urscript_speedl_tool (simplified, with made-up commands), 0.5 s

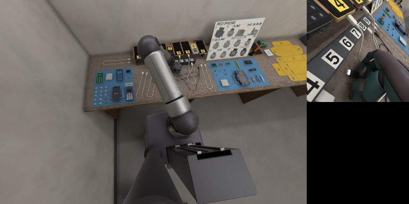R 204 793 620, 0 100 0, 97 0 24, 16, tips 17 25 107, 17 69 108, 6 43 75, -10 40 66, -21 39 60. Base. Camera 793, 0 93 36, 100 0 0

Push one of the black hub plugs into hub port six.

speedl(in_tool([0.006, -0.002, 0.000, 0.00, 0.00, -0.17]), a=5)
rq_move(212)
set_thumb([0.000, 0.000, 0.000])
set_index([0.000, 0.000, 0.000])
set_middle([0.000, 0.000, 0.000])
set_ring([0.000, 0.000, 0.000])
set_little([0.000, 0.000, 0.000])
set_base([0.000, 0.000, 0.000])
